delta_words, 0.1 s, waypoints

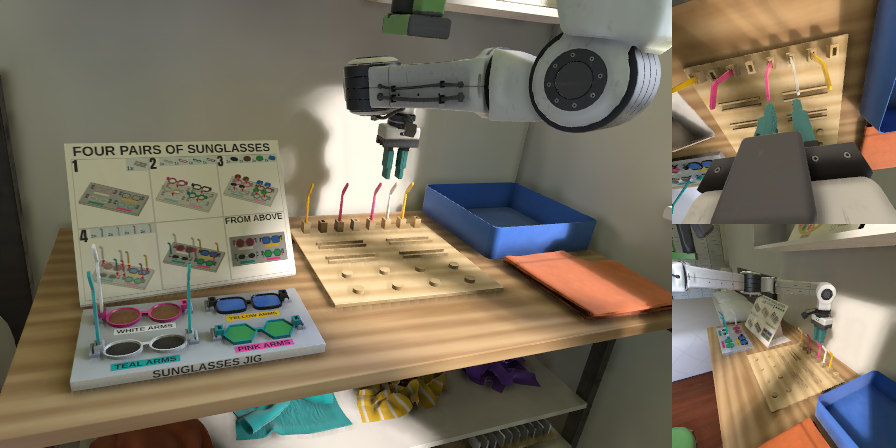R 175 326 1188, -1 100 2, 95 0 33, 25. Base. Camera 508, 3 37 93, 100 -9 0

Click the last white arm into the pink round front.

R right 13 down 6 away 31 tipaway 1 B500500500
